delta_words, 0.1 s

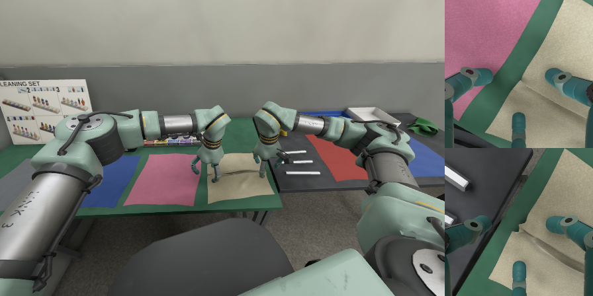R 176 472 389, 13 99 1, -99 14 -7, 70, tips 0 -43 146, 36 22 147, -37 22 146. L -57 475 366, -15 99 -1, 43 7 90, 67, tips 0 42 147, 36 -21 146, -36 -21 147. Base. Head -17 43. Camera 506, 0 69 73, 100 0 0

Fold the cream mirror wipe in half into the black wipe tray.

R right 1 down 2 away 1 ccw 1 open 1t500499500i501500500m499500500 L up 2 tipaway 0 open 1t500500500i500500500m500500500 B500500500 E500500
